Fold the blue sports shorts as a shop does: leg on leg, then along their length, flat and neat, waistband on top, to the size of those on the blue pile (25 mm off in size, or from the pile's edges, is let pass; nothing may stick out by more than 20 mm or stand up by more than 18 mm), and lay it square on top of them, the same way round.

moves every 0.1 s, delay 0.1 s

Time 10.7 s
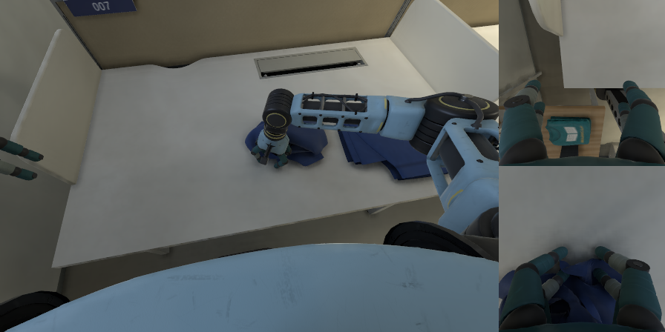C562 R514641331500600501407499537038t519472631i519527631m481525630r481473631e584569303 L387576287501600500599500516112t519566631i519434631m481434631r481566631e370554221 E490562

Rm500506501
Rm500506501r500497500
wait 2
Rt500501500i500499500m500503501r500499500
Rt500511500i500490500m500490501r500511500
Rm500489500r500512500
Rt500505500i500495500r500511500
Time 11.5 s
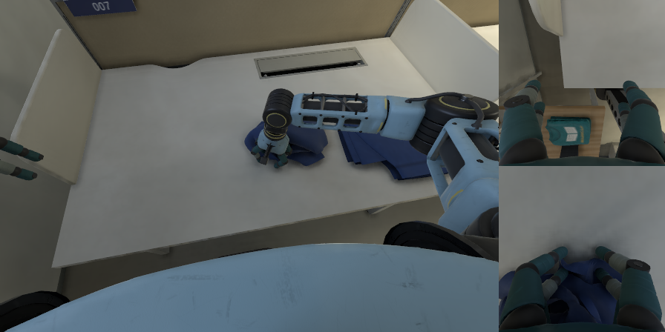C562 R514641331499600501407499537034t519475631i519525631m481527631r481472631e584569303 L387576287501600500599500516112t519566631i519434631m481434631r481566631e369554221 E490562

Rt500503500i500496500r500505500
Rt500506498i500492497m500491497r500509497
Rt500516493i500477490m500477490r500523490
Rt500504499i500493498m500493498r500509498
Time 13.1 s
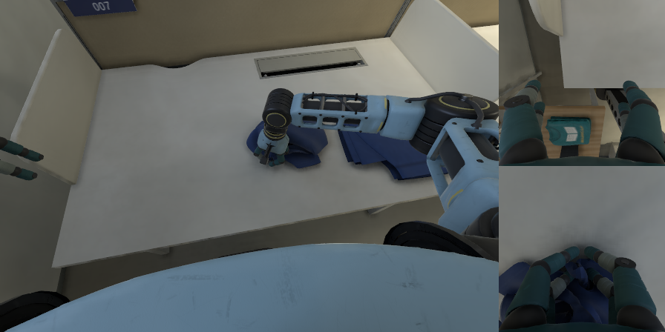C562 R514641331500600501407499537004t519490631i519510631m481513631r481486632e584569303 L387576287501600500599499516112t519566631i519434631m481434631r481566631e370554221 E490562

Rt500505500i500495500r500501499
Rt500505500i500495500r500501499
Rt500506500i500495500
Ri500494500
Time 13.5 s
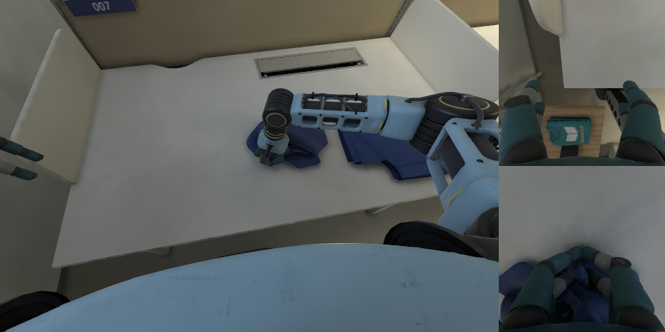C562 R514641331500600501407499537000t519494632i519507632m481513631r481486631e584569303 L387576287501600500599499516112t519566631i519434631m481434631r481566631e370554221 E490562

Rt500505499i500492499r500501500
Rt500513493i500481490m500484493r500517493
Rt500524485i500467477m500468482r500533482
Rt500531477i500457462m500459469r500542469
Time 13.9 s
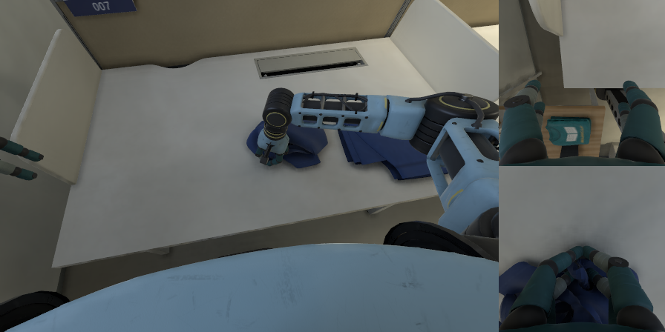C562 R514641331499600500407499537000t519496632i519507633m481511630r481489631e584569303 L387576287501600500599499516112t519566631i519434631m481434631r481566631e370554221 E490562

Rm500461470r500539470
Ri500458463
Rt500529479m500462471
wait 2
R502499499
R502493498
R501486498
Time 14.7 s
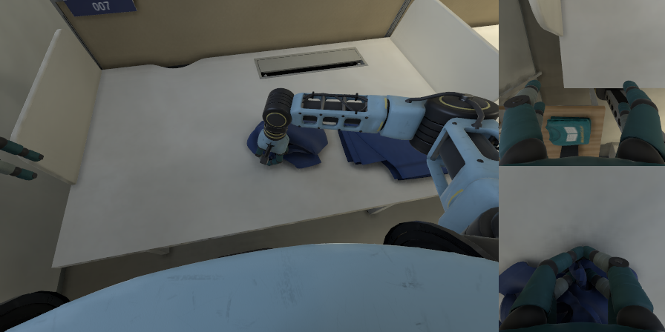C562 R514640331500600501407499537000t519498631i519506632m481509629r481491630e584569303 L387576287501600500599499516112t519566631i519434631m481434631r481566631e370554221 E490562

R499479497m500463472r500537471
R496469496
R493461494
R489452493e495481508
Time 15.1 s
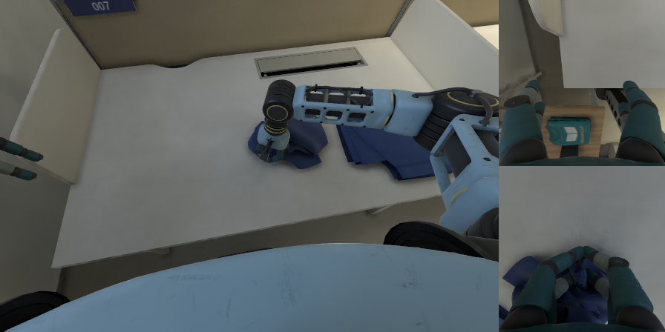C562 R513633329499600500407499537000t519498631i519506632m481508629r481491630e585567303 L387576287501600500599500516112t519566631i519434631m481434631r481566631e369554221 E490562

R486448493
R489459495
R494476497
hold
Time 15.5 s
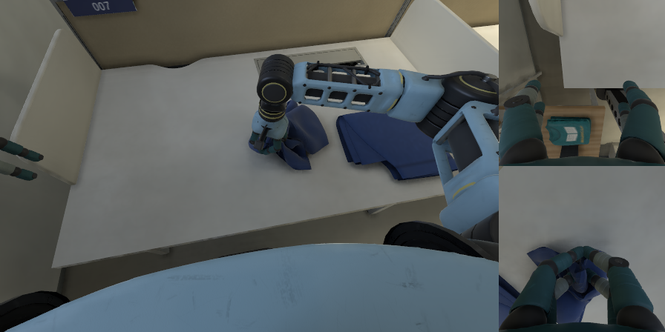C562 R510618328500600500407499537000t519498631i519506632m481508629r481491630e584561306 L387576287501600500599500516112t519566631i519434631m481434631r481566631e370554221 E490562

hold
R501500499
hold
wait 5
R496484501505498502500
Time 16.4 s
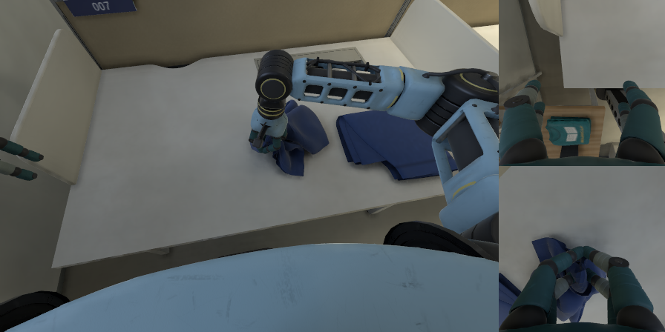C562 R509617328500600500407500537000t519498631i519506632m481508629r481491630e583560306 L387576287501600500599500516112t519566631i519434631m481434631r481566631e370554221 E490562

R491469504509496504500
R488456505512495506500
R486453506513494506500
R486453506514494506500
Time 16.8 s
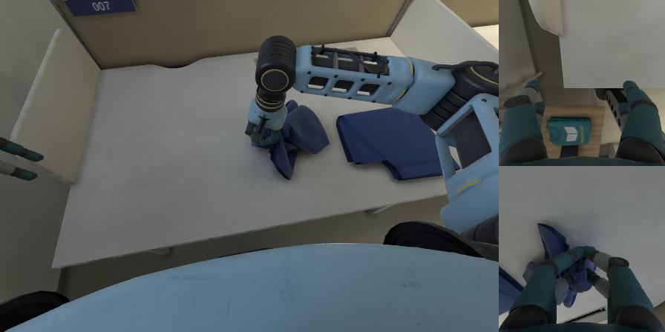C562 R506608329495599509406492533000t519498631i519506632m481508629r481491630e583558307 L387576287501600500599500516112t519566631i519434631m481434631r481566631e370554221 E490562

R486453507514494506500
R486452506514494507500
R487453506513493507500e498480502
R487452506514493507500
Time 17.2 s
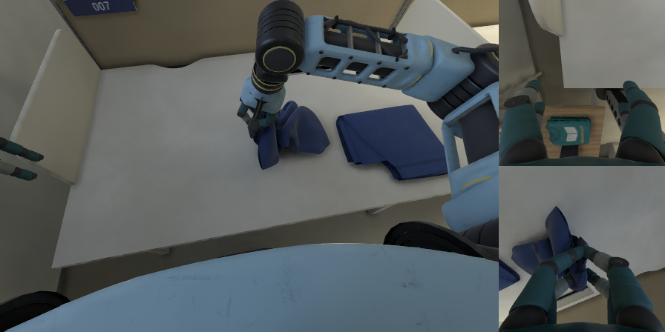C562 R501592332487596524405481524000t519498631i519506632m481508629r481491630e583552307 L387576287501600500599500516112t519566631i519434631m481434631r481566631e370554221 E490562

R487453506514493506500
R486452506514494507500
R486453506514494507500
R487453506514494507500
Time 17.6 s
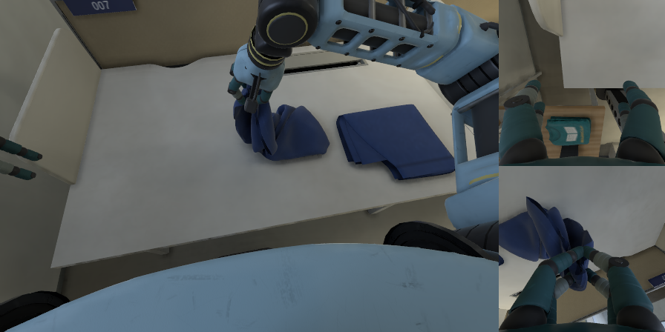C562 R496576335478590538405471513000t519498631i519506632m481508629r481491630e582545308 L387575287501600500599499516112t519566631i519434631m481434631r481566631e369553221 E490562

R488453506514494506500
R488452506515494506500
R488452505515494506500
R488452505515494506500e498482499
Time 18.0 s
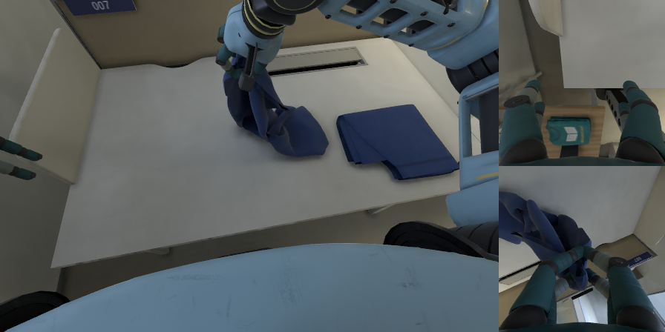C562 R491560337469581550407464501000t519498631i519506632m481508629r481491630e581540308 L387575287501600500599500516112t519566631i519434631m481434631r481566631e369553221 E490562

R489452505515494506500
R489452506515494506500
R489452505516494506500
R489452506516494506500
